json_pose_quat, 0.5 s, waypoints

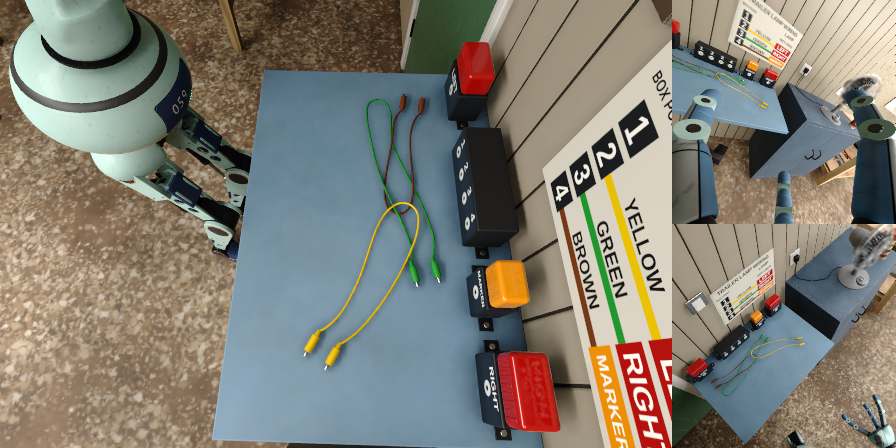R 32 -364 281, 97 -19 -14, -19 -98 4, 142, tips 0 -82 147, 71 41 147, -71 41 147. Base. Camera 515 -482 628, -8 38 -92, 98 20 0
{"arm": {"position": [0.032, -0.364, 0.281], "rotation": [0.077, 0.754, -0.059, 0.650], "gripper": 0.142, "thumb": [0.000, -0.082, 0.147], "index": [0.071, 0.041, 0.147], "middle": [-0.071, 0.041, 0.147]}, "base": [0.000, 0.000, 0.000]}

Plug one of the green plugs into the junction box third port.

{"arm": {"position": [0.044, -0.360, 0.277], "rotation": [0.051, 0.773, -0.014, 0.633], "gripper": 0.124, "thumb": [0.000, -0.070, 0.147], "index": [0.061, 0.035, 0.147], "middle": [-0.061, 0.035, 0.147]}}
